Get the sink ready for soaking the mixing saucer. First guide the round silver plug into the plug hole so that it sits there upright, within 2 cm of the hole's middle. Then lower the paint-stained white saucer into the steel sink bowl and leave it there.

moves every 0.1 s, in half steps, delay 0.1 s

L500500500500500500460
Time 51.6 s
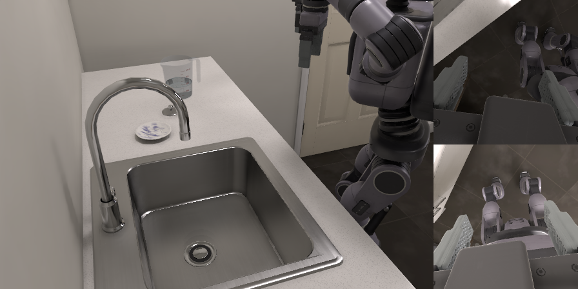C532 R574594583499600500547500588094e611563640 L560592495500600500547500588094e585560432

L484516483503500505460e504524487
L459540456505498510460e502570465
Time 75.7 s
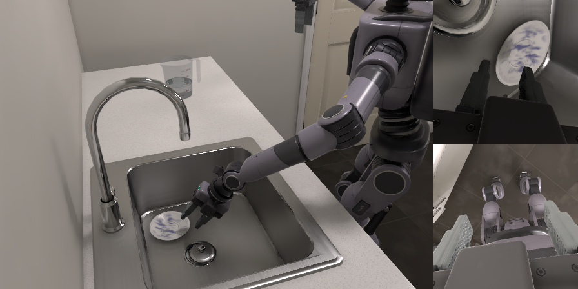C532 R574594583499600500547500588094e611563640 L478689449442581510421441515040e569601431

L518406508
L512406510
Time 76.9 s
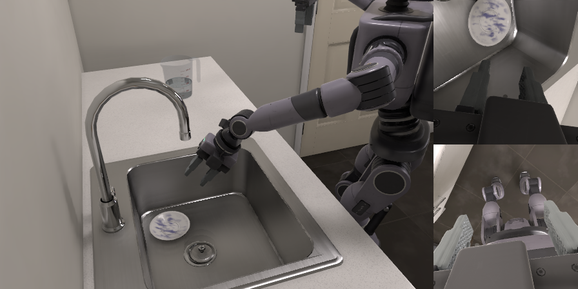C532 R574594583499600500547500588094e611563640 L481657452442581510421441515040e576581428

hold
hold
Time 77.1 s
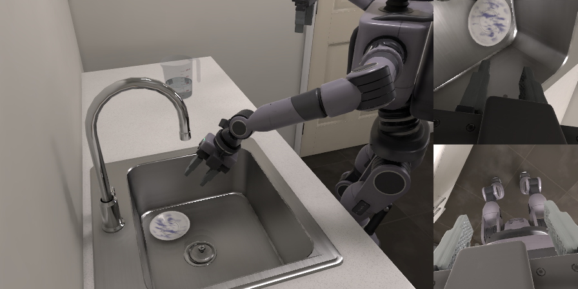C532 R574594583499600500547500588094e611563640 L481657452442580511421441515040e576581428

hold
hold
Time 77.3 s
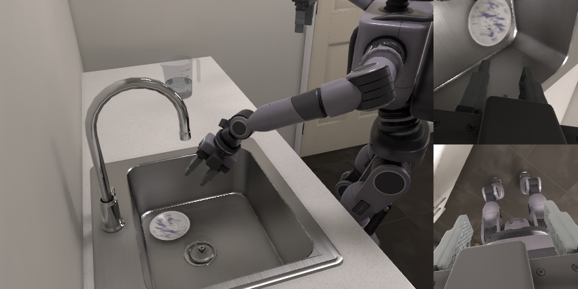C532 R574594583499600500547500588094e611563640 L481657452442580511421441515040e576581428

done
